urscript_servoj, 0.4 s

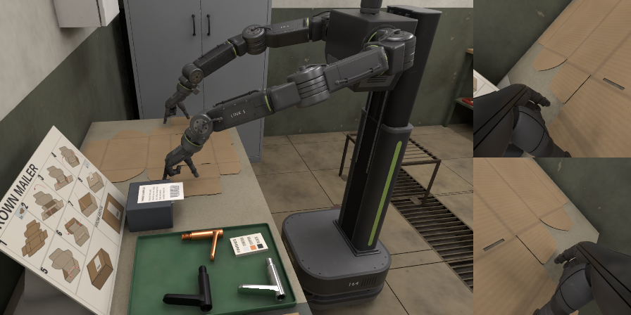R joints 80 23 -112 43 93 -35 18, 704 -220 827, -9 -1 -100, 99 14 -9, 61, tips 13 -11 103, 13 89 104, 5 37 62, -9 34 56, -18 33 50. L joints 80 22 -112 42 93 -35 17, 706 213 827, -9 1 -100, -99 14 9, 61, tips 13 11 103, 13 -88 104, 5 -37 63, -8 -33 56, -18 -32 50. Torso joints 725. Base. Camera 704 1084 1398, -17 -85 -51, -98 18 2
servoj([1.4047, 0.3976, -1.9607, 0.7464, 1.6314, -0.6047, 0.3082]) # right
rq_move(63) # right
set_thumb([0.013, -0.011, 0.103]) # right
set_index([0.013, 0.089, 0.104]) # right
set_middle([0.005, 0.037, 0.062]) # right
set_ring([-0.009, 0.034, 0.056]) # right
set_little([-0.018, 0.033, 0.050]) # right
servoj([1.3988, 0.3770, -1.9475, 0.7245, 1.6288, -0.6124, 0.2993]) # left
rq_move(64) # left
set_thumb([0.013, 0.011, 0.103]) # left
set_index([0.013, -0.088, 0.104]) # left
set_middle([0.005, -0.037, 0.063]) # left
set_ring([-0.008, -0.033, 0.056]) # left
set_little([-0.018, -0.032, 0.050]) # left
set_torso([0.725])
set_base([0.000, 0.000, 0.0000])

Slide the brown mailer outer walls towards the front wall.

servoj([1.4019, 0.3965, -1.9581, 0.7402, 1.6346, -0.6044, 0.3019]) # right
set_thumb([0.013, -0.010, 0.103]) # right
set_little([-0.017, 0.033, 0.050]) # right
servoj([1.4044, 0.3851, -1.9546, 0.7448, 1.6181, -0.6097, 0.3183]) # left
set_thumb([0.013, 0.010, 0.103]) # left
set_index([0.013, -0.089, 0.104]) # left
set_ring([-0.008, -0.034, 0.056]) # left
set_base([0.000, 0.000, 0.0001])
